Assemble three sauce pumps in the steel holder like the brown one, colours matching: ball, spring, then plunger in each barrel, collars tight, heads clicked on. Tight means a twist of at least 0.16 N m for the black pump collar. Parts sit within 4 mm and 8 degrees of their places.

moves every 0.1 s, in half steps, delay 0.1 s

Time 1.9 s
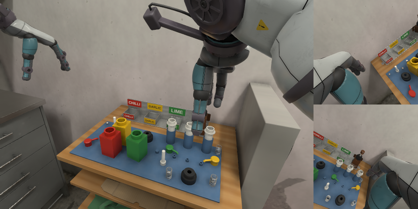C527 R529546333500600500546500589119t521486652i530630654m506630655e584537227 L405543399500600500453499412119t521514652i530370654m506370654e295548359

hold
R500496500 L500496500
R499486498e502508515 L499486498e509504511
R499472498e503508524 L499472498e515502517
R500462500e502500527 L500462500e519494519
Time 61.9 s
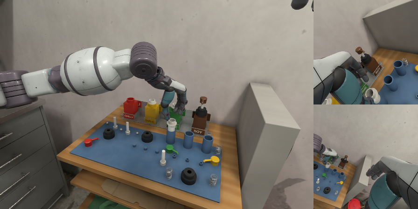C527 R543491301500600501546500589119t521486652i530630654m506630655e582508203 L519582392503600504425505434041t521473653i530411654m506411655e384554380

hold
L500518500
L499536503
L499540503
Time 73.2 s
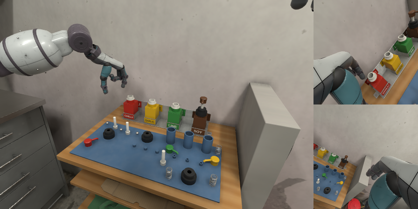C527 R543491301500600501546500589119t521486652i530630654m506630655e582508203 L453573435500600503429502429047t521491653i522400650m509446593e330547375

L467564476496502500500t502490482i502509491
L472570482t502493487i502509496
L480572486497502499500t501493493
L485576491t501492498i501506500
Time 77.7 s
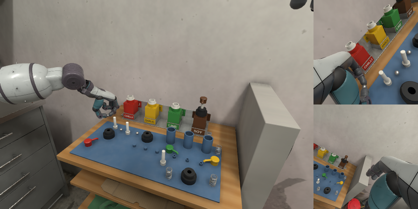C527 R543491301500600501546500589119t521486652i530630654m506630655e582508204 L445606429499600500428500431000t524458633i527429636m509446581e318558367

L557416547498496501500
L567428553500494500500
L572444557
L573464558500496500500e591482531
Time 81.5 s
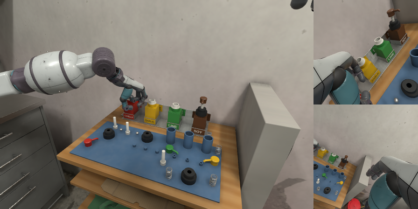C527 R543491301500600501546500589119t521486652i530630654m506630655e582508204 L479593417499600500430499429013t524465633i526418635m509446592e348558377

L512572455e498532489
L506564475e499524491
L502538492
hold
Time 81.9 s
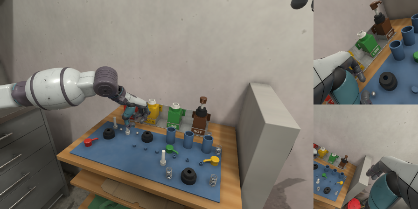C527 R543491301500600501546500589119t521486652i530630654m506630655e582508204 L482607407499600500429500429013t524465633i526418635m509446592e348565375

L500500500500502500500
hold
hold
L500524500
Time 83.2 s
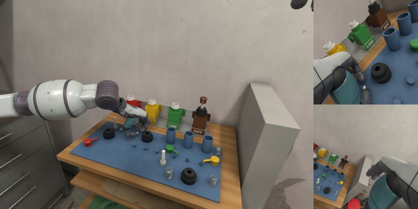C527 R543491301500600501546500589119t521486652i530630654m506630655e582508203 L482618407499600500429499430013t524465633i526418635m509446592e348570373

hold
L499502498i500505500
Li501505500
Li501505500
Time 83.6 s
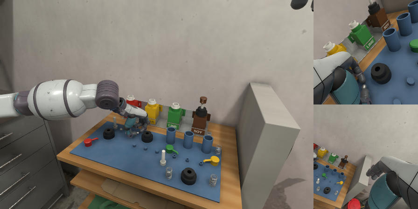C527 R543491301500600501546500589119t521486652i530630654m506630655e582508203 L482618407499600500429499430006t524460633i526422635m509446592e348570373

Lt500498500i501505500
Lt499497500i500505500
Lt500496500i500505500
Lt500501500i499500500
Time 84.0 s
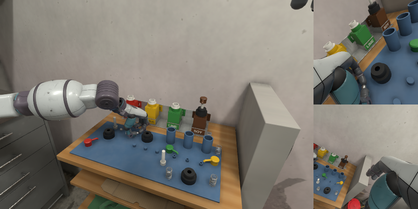C527 R543491301500600501546500589119t521486652i530630654m506630655e582508203 L482618406499600500429499430002t524459634i527428635m509446592e348570373

Lt500499499i500501499m500500499
Lt501498498i501502498m500501496
hold
Lt500497499i500503499m500500496
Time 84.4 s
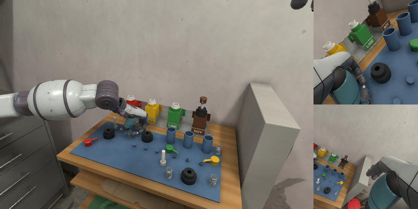C527 R543491301500600501546500589119t521486652i530630654m506630655e582508203 L482619406499600500429499430001t524458633i527428635m509446590e348570373

Lt500499500i500502500m500500496
hold
Lm500499498
L500498500t500498499
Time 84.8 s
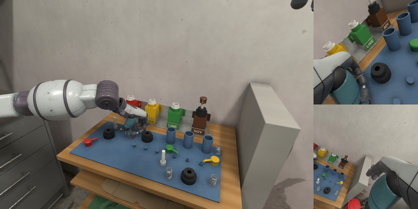C527 R543491301500600501546500589119t521486652i530630654m506630655e582508204 L482619406499600500429499430001t524458633i527429635m509446586e348570373

L500480500
L501458502e501476509
L502430503e502464515
L503410505500502500500e508458516
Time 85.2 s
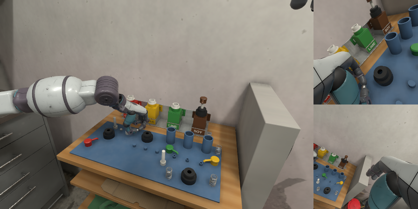C527 R543491301500600501546500589119t521486652i530630654m506630655e582508204 L482613407499600500429499430001t524458633i527428635m509445585e348568374

L507400515e513456518
L513396525500504500500e523452519
L522406540498506501500e533454520
L530416557498506501500e544456518
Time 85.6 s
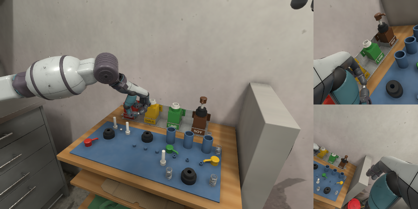C527 R543491301500600501546500589119t521486652i530630654m506630655e582508204 L484592411500600500427500432001t524458633i527428635m509445585e350559378

L539444575500508500500e556468515
L546472587500508500500e563478511
L546506587500506500500e562492506
L541522578502506499500t501497499i501503499e556500503
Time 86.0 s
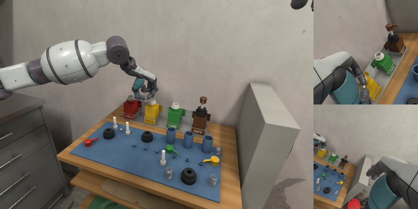C527 R543491301500600501546500589119t521486652i530630654m506630655e582508204 L492582426499600499423498436001t524458633i527428635m509445585e362552381

L528534558m500500499e539508499
L518528538m500500498
L507518519t501496499i500504499m500500497
hold
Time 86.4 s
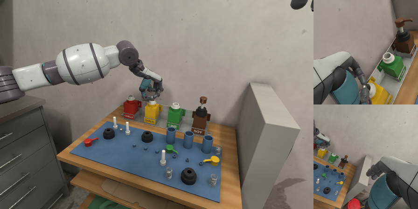C527 R543491301500600501546500589119t521486652i530630654m506630655e582508204 L498588437499600499422498438001t524458633i528429635m509445584e372552381

Lt500498499i500502499
Lm500500501
Lt500498499m500500502
hold
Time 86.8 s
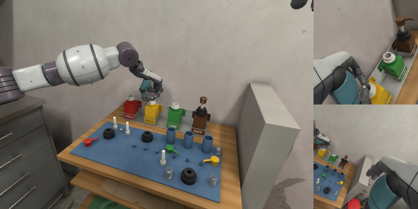C527 R543491301500600501546500589119t521486652i530630654m506630655e582508203 L498588438499600500422499437001t524458633i527429636m509445583e372552381

Lt500499500i500501500
Lt501500500i500500501m500500499
Lt500501500i500499500
hold
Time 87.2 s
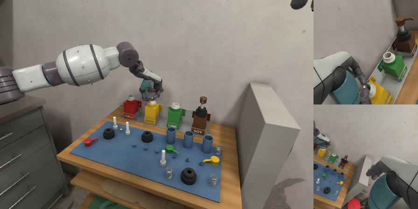C527 R543491301500600501546500589119t521486652i530630654m506630655e582508203 L498588438499600500422499437002t524459633i527428636m509445583e372553381

Lt500501500i500499499m500500499
Lt500502500i500498500
Lt500505500i499493500m500500504
Lt500504500i499494500m500500507
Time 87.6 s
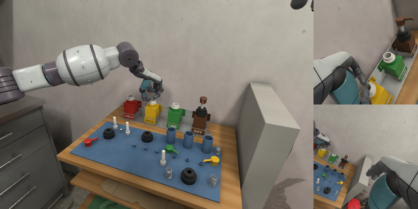C527 R543491301500600501546500589119t521486652i530630654m506630655e582508203 L498588438499600500422499437004t524460633i527427636m509445582e372553381

Lt500501500m500500507
Lm500500506
hold
hold
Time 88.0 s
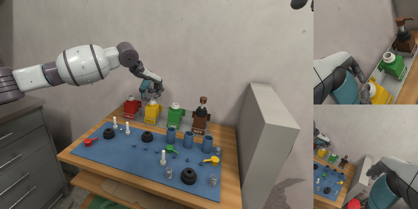C527 R543491301500600501546500589119t521486652i530630654m506630655e582508203 L498588438499600500422499437009t524462633i526421636m509446591e372553381

L490486492499506498500t500503500i500497500m500500501
L478476483499514498500
L458482474500524500500
L448502464500530500500
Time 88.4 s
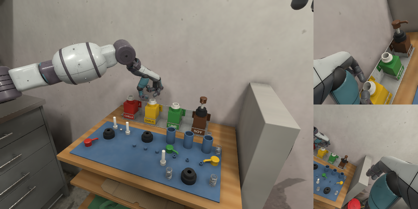C527 R543491301500600501546500589119t521486652i530630654m506630655e582508203 L495585435500600500418500443012t524465633i526419636m509446592e369552381

L441516461498534501500
L440522459498534501500
L442528458498534501500e434512488
L442532458498536501500e435512486
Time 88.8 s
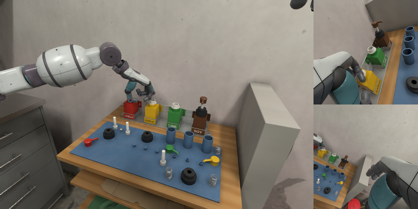C527 R543491301500600501546500589119t521486652i530630654m506630655e582508203 L483588427499600500407499464013t524465633i526418636m509446592e356555379

L440538459497536499500e438516484
L440546459497534499500
L443556460498534501500
L448560464498532501500
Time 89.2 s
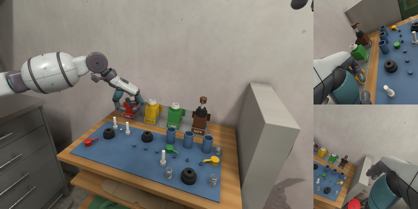C527 R543491301500600501546500589119t521486652i530630654m506630655e582509203 L471597418500600501401500488013t524465633i526418636m509446592e342558376

L461564475498522501500
L476558484497514499500
L490536492
hold
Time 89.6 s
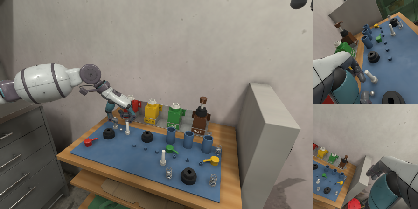C527 R543491301500600501546500589119t521486652i530630654m506630655e582508204 L463609413500600500400500503013t524465633i526418636m509446592e335564372

hold
hold
L500476500t500501500i499499500
L504452495t500503500i499497500
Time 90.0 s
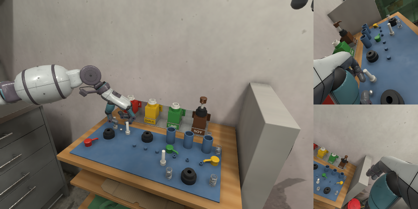C527 R543491301500600501546500589119t521486652i530630654m506630655e582508204 L463609413500600499400500503013t524465633i526418636m509446592e335565372

L522444470500492500500e506474510
L546456441500482500500
L561470423501476502500
L567480417500474500500
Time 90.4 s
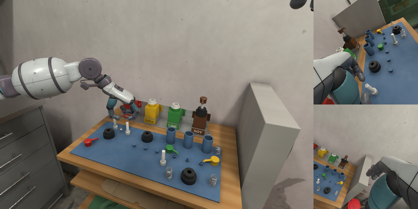C527 R543491301500600501546500589119t521486652i530630654m506630655e582508204 L469599405500600499400500495017t524468633i525415636m509446592e336561373

L567488414500474500500
L567494414500474500500
L567498414500474500500e556510511
L567498414500474500500
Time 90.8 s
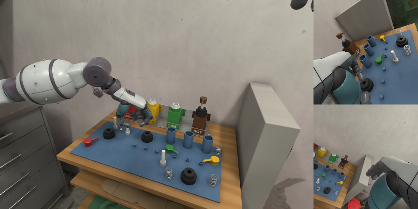C527 R543491301500600500546500589119t521486652i530630654m506630655e582508204 L483597387499600499403499475017t524468633i525415636m509446592e344563375

L566502413500474500500
L567502414502474499500
L567508414502474499500
L567512414500474500500e596524496
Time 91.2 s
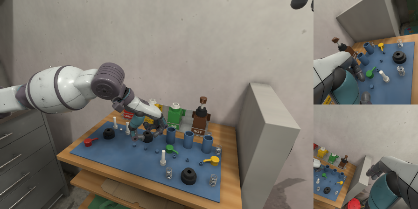C527 R543491301500600500546500589119t521486652i530630654m506630655e582508204 L497597369499600500410499457017t524468633i525415636m509446592e359566376

L566520415500476500500e597524490
L562526420501478502500e596528484
L549536435501482502500e576532482
L534542456500486500500e551528483
